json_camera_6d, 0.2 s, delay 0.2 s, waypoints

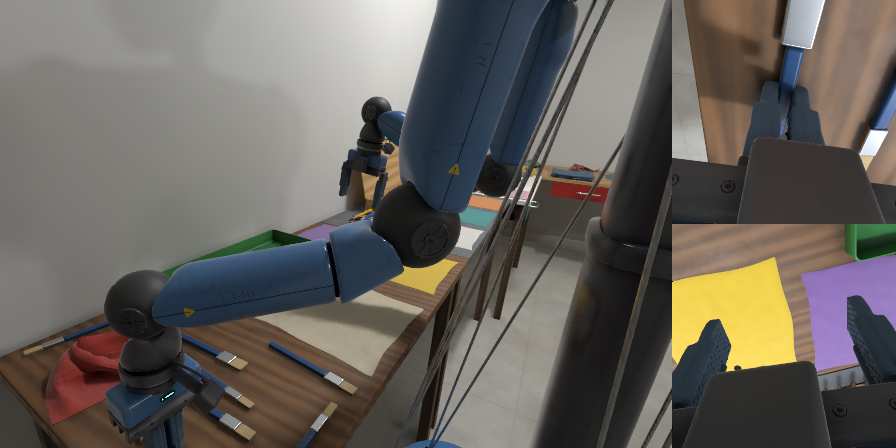R 64 -74 957, -16 91 38, -83 -34 45, 94. L -225 301 466, -4 95 32, 58 -23 78, 11. Base. Camera 456, 4 -95 -32
{"right": {"position": [0.064, -0.074, 0.957], "rotation": [-0.538, 0.242, -0.807, -0.827, -0.338, 0.450], "gripper": 0.094}, "left": {"position": [-0.225, 0.301, 0.466], "rotation": [-0.810, -0.218, 0.544, 0.584, -0.235, 0.777], "gripper": 0.011}, "base": [0.000, 0.000, 0.000]}

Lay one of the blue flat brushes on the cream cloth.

{"right": {"position": [0.064, -0.074, 0.956], "rotation": [-0.538, 0.242, -0.807, -0.827, -0.338, 0.450], "gripper": 0.094}, "left": {"position": [-0.225, 0.291, 0.463], "rotation": [-0.815, -0.218, 0.537, 0.578, -0.240, 0.780], "gripper": 0.000}, "base": [-0.001, 0.000, 0.000]}
